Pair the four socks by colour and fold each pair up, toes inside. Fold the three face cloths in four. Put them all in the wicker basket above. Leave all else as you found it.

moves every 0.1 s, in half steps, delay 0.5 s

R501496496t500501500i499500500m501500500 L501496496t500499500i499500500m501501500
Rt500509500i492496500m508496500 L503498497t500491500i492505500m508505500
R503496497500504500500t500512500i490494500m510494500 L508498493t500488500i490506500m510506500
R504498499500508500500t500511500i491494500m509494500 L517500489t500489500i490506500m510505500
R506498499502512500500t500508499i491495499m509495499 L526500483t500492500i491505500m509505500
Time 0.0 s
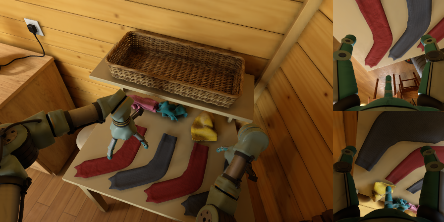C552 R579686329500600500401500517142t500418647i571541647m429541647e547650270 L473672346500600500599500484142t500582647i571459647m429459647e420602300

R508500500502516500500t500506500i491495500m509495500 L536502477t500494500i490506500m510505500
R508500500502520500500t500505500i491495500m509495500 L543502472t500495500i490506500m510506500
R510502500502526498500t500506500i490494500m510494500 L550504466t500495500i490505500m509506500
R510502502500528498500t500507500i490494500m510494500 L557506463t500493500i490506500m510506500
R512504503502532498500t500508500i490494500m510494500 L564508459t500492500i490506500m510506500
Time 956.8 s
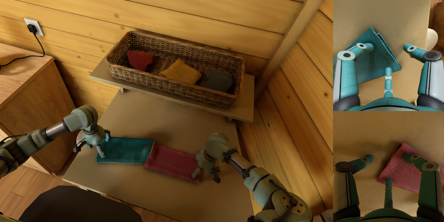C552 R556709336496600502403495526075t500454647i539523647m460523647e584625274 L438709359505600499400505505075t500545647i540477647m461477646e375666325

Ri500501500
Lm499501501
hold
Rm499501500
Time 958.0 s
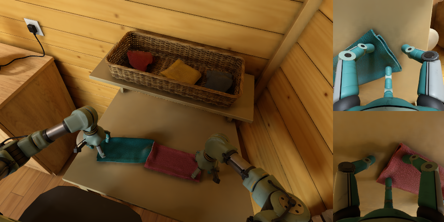C552 R556710336495600502403495526064t500461647i536520647m465520647e584626274 L438710359506600500400506505065t500538647i536479647m464479647e376667324

R494500499502500502500t500501500i497498500m503498500 L502502498498500498500t500499500i497501500m504502500
R494500499502500502500t500505499i493496498m507496498 L502500498t500496498i494503498m506503498
R496500499502500502500t500496501i501501501m499500501 L502500498498498498500t500492497i489506496m510506496
R494500499i502502501 L503500497501500496500t500503501i500499501m499499501
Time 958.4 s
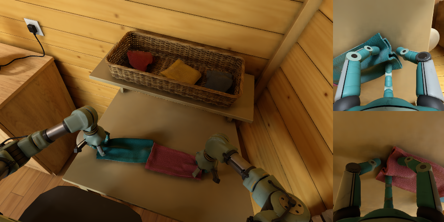C552 R555710336494600502404494526045t500472647i528516647m473516647e584626274 L439710359507600500400507505044t500528647i526485647m472484647e376667324

R496498499500500502500t500496501m497502502 L502500498
R494498499501500504500i503502502 L502498498501500496500i506496503m494496503
Ri503502502 Li506497502m495497502
Rm498502501 Li505497502
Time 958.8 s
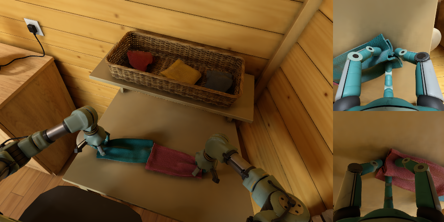C552 R555710337493600503404492525034t500476646i522512646m478513646e584627273 L439710359508600499400508505035t500524646i523487646m477487646e376667324

L500500498
Lm497498501
hold
hold
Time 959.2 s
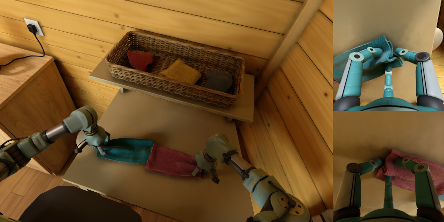C552 R554710337491600503404491525037t500473647i523513646m477513646e584627273 L440710359510599500401510505035t500526647i521488646m478487646e376668323

Rt500494500i508505501m492505501 Lt500507500i509495501m492495501
Ri509506500m491506500 Li510494501m491495501
Rt500495500i509506500m491506500 Li510495500m492495500
Rm494504500 Lm494497500
Rm496502500 Li504498500
Ri502501500 Lm498499500
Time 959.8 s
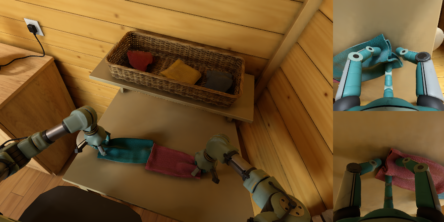C552 R554710337490599503404489525039t500473647i524514647m476514647e584627273 L440710359511599500401511505040t500527647i524486647m475486647e376668323

R500498498m499500500 Li500500501m499500500
R502500498i501500500m500499500 L497500497m501501500
Ri500499500m501499500 Li499501500
R504500499i499499500m502498501 Li498501500m502501500
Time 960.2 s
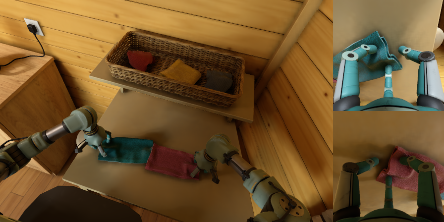C552 R554710337490599503404489525056t500467647i532519647m468519647e584627273 L440710359511599499401511505057t500534647i533481647m468481647e376668323

Ri498498500 L496502499i498502500m503502500
Rm503497500 Li497502500m503502500
Ri498497500 Lm503502500
Ri498498500 Li497502500m503502500
Ri498498500m502498500
Ri498498500m502498500 Li497502500
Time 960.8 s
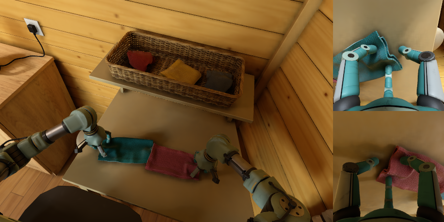C552 R554710337490599503404489525056t500467647i532519647m468519647e584627273 L440710359511599499401511505057t500534647i532481647m468481647e376668323

Ri498498500 Li493504500m495497500
Lt500483501
Lt500484502
Lt500487501
hold
Ri499500500
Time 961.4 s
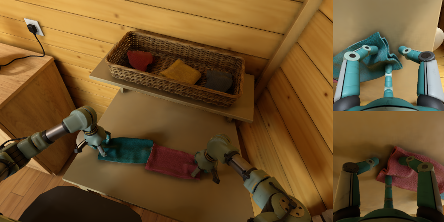C552 R554710337490599503404489525051t500467647i530517647m471517647e584627273 L440710359511599499401511505052t500534647i530483647m471483647e376668323

Lt500496500
Rm501499499 Lt500495500
Lt500495499
hold
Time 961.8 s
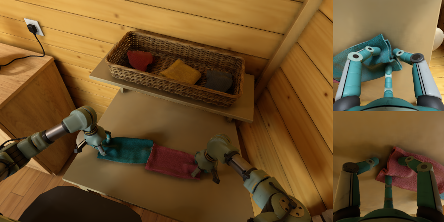C552 R554710337490599503404489525050t500467647i529516646m471516647e584627273 L440710359511599499401511505041t500518648i524485647m467481647e376668323

hold
Rt500517500i502502500m497502500
Rt500516501m497502501
Rt500513501i502501500
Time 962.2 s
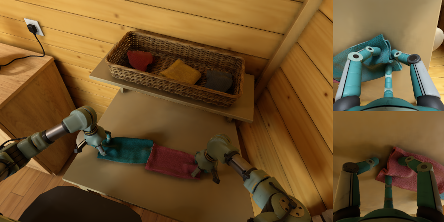C552 R554710337490599503404489525050t500467647i529516646m471516646e584627273 L440710359511599499401511505037t500513648i524486647m467481647e376668323

R498498498
hold
hold
hold
hold
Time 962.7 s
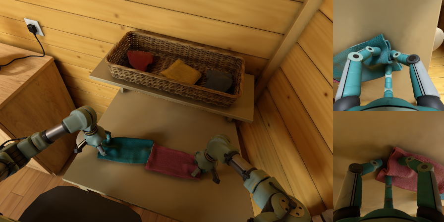C552 R555710337490599503404489525043t500479647i529517646m471517646e584627273 L440710359511599499401511505036t500512647i524486647m467481647e376668323

hold
R500500500500500502500 L496500499500500498500
R500500498501500504500 L496502499501500494500e501512488
R500500498502500509500 L496502499500500490500e496518481
R500500498504500511500 L497504497499500485500
R500502498504500511500 L496502499499500487500
R498502498502500509500 L496502499500500490500
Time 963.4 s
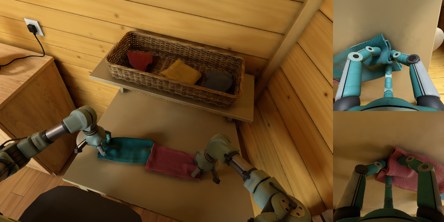C552 R555710336490599503404489525041t500483648i529517646m470517646e584627273 L440710359511599499401511505036t500512647i524486647m467481647e376668323

R498502498501500506500 L498502500
L498502500501500496500
hold
hold
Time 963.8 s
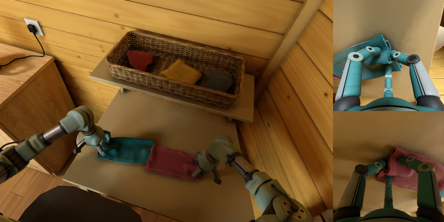C552 R555710336485599505404484525041t500484648i530518646m470518647e585628271 L440710359517599499402517505036t500511647i524486647m466481647e375670321

hold
Lt500486494
Lt500481490
R496502499
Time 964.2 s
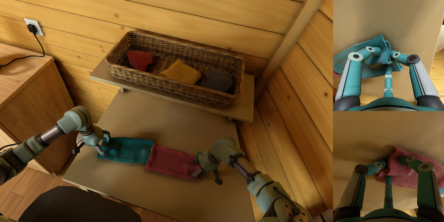C552 R555710336482598505405481525041t500484648i530518646m469518647e585628270 L440710359521598499402521505036t500511647i524486647m466481647e373671319

hold
Lt500497498
hold
hold
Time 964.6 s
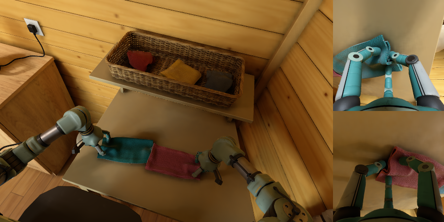C552 R555710336482598505405481525041t500484648i530518646m469518647e585628270 L440711359521598499402521505031t500503644i524486647m466480647e373671318

hold
hold
Rt500524490
hold
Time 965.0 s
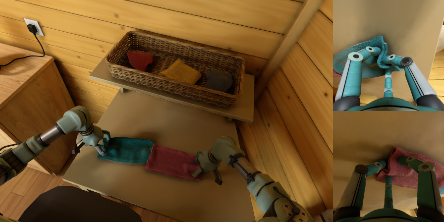C552 R555710336482598505405481525041t500484648i530518646m469518647e585628270 L440711359521598499402521505033t500493638i524486647m466480647e373671318

hold
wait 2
Rt500501499
hold
hold
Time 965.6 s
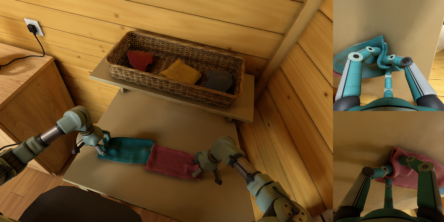C552 R555711337482598505405481525034t500505639i530517646m470518647e585628270 L440711359521598499402521504034t500492638i524486647m466480647e373671318

hold
L500498498
R496496499
R496494499 L500496498
R494492499 L502494498
R494492499 L504494499
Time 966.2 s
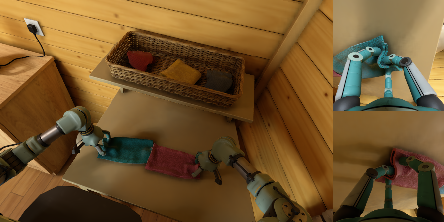C552 R555711337481598505405481525036t500508638i530517646m469518647e585628270 L440711359521598499402521504034t500492638i524486647m466480647e373671318

R492494500 L509494498
R489494502 L511496498
R487496501 L511496498
R487496501 L509496498
R490496500 L507496497
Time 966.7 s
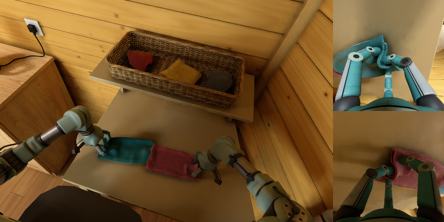C552 R554710337482598505405481525036t500508638i530517646m469518647e585628270 L440710359521598499402521505033t500492638i523486647m466480647e373671319

R492496500
L502498498
hold
hold
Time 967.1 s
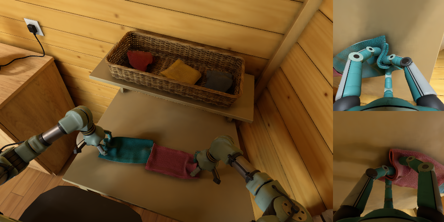C552 R553710337482598505405481525037t500509638i530517646m469518647e585628271 L442710359521598499402521505033t500492637i523486647m466480647e374671319

hold
Lt500502499
Lt500509503
hold
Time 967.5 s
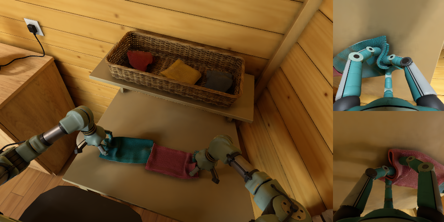C552 R552710337482598505405481525037t500509638i530517646m469518647e585628271 L443710359521598499402521505033t500492637i523486647m466480647e375671320

Lt500506502
hold
hold
hold
hold
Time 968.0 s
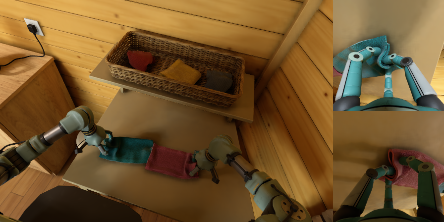C552 R552710337482598505405481525037t500508638i530517646m469518647e585628271 L443710359521598499402521505031t500495638i523486647m466480647e375671320

Lt500502502
Lt500507507
hold
hold
hold
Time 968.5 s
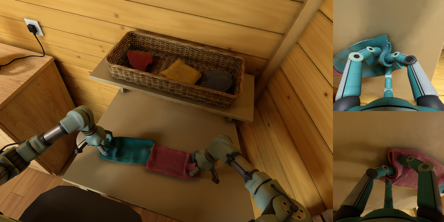C552 R552710337482598505405481525037t500509638i530517646m469518647e585628271 L443710359521598499402521505028t500501640i523487647m466480647e375671320

Rt500507493
Rt500490504
Rt500487506
hold
